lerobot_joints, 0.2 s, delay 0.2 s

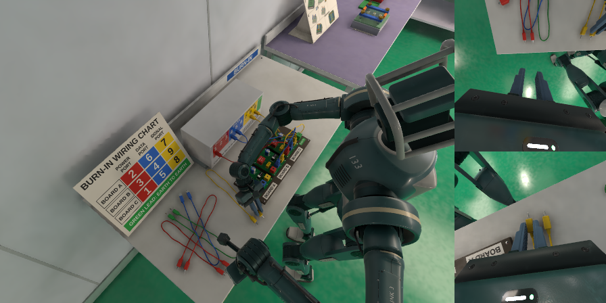R joints 69 5 -93 72 110 -71 -85, 357 107 28, -49 36 -79, 59 81 0, 13. L joints -26 104 31 115 103 -83 -7, 382 375 228, 7 -5 -100, -64 -77 -1, 22. Torso joints 417. Base. Camera 400 536 1055, 12 -55 -82, -98 -22 1
{"right_j1.pos": 68.7, "right_j2.pos": 5.1, "right_j3.pos": -93.5, "right_j4.pos": 72.0, "right_j5.pos": 109.6, "right_j6.pos": -71.4, "right_j7.pos": -84.9, "right_grip.pos": 12, "left_j1.pos": -26.1, "left_j2.pos": 104.2, "left_j3.pos": 30.6, "left_j4.pos": 115.5, "left_j5.pos": 103.4, "left_j6.pos": -83.2, "left_j7.pos": -7.5, "left_grip.pos": 20, "t1.pos": 417.2, "forward.pos": 0.0, "left.pos": 0.0, "turn_left.pos": 0.0}

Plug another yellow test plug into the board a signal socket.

{"right_j1.pos": 77.7, "right_j2.pos": 8.4, "right_j3.pos": -89.3, "right_j4.pos": 81.9, "right_j5.pos": 113.6, "right_j6.pos": -76.0, "right_j7.pos": -75.4, "right_grip.pos": 0, "left_j1.pos": -26.2, "left_j2.pos": 104.2, "left_j3.pos": 30.6, "left_j4.pos": 115.5, "left_j5.pos": 103.3, "left_j6.pos": -83.1, "left_j7.pos": -7.4, "left_grip.pos": 20, "t1.pos": 418.4, "forward.pos": 0.1, "left.pos": 0.0, "turn_left.pos": 0.0}
